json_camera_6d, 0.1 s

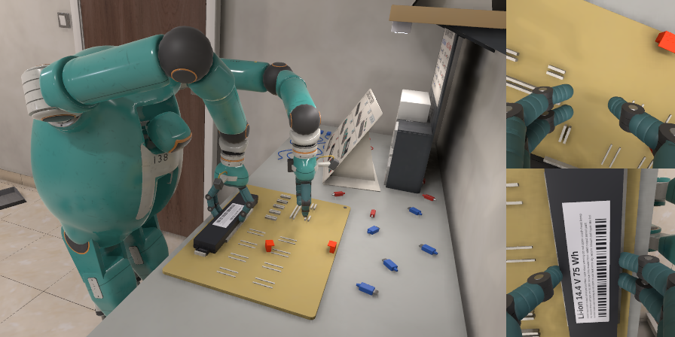R -63 119 1043, -7 92 40, -93 -20 30, 52, tips 0 -36 145, 12 34 146, -12 34 146. L 133 96 1017, 6 89 45, -6 45 -89, 34, tips 0 26 145, 12 -25 146, -12 -25 146. Base. Camera 550, 6 -92 -38
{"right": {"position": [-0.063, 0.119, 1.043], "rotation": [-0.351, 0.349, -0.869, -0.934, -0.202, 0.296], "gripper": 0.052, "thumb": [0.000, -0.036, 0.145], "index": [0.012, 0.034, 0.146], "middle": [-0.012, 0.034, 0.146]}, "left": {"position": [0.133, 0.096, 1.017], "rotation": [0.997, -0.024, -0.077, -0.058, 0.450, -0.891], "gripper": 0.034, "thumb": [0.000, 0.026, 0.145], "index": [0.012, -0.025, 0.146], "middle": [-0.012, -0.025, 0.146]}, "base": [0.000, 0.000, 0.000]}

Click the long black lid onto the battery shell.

{"right": {"position": [-0.063, 0.120, 1.043], "rotation": [-0.351, 0.349, -0.869, -0.934, -0.203, 0.295], "gripper": 0.038, "thumb": [0.000, -0.018, 0.141], "index": [0.012, 0.020, 0.143], "middle": [-0.012, 0.020, 0.144]}, "left": {"position": [0.169, 0.123, 0.975], "rotation": [0.920, 0.051, -0.389, -0.374, 0.418, -0.828], "gripper": 0.034, "thumb": [0.000, 0.026, 0.145], "index": [0.012, -0.025, 0.146], "middle": [-0.012, -0.025, 0.146]}, "base": [0.000, 0.000, 0.000]}
